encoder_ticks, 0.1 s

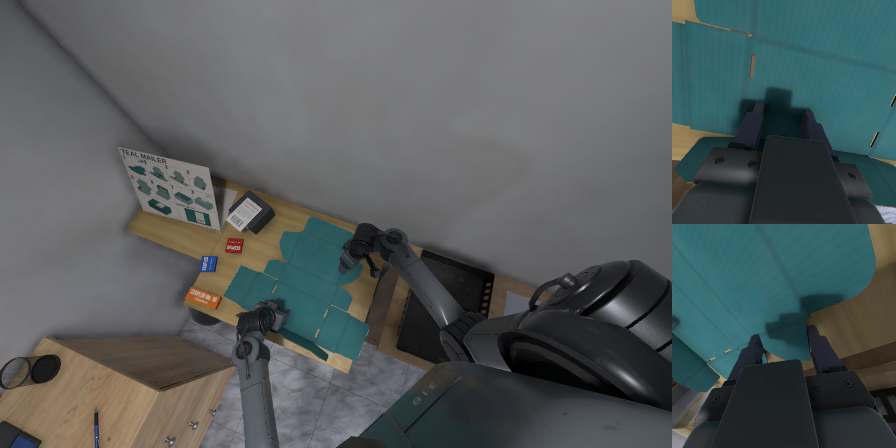R joints -9 -2 10 84 -43 -73 25, 345 -199 63, 1 22 -98, 10 -97 -21, 65. L joints -5 -1 -13 72 -15 -57 -34, 374 86 18, 13 -22 -97, -87 -50 0, 55. Torso joints 681. Base. Head -37 69. Camera 205 -34 988, 29 -22 -93, -61 -80 0
1945,2022,2166,3007,1564,1223,2330,65,1992,2031,1900,2868,1875,1404,1660,55,681,0,0,2048,1624,2830

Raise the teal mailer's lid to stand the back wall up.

1943,1988,2201,3051,1467,1160,2298,64,1993,2030,1899,2854,1874,1417,1657,55,681,0,0,2048,1624,2830
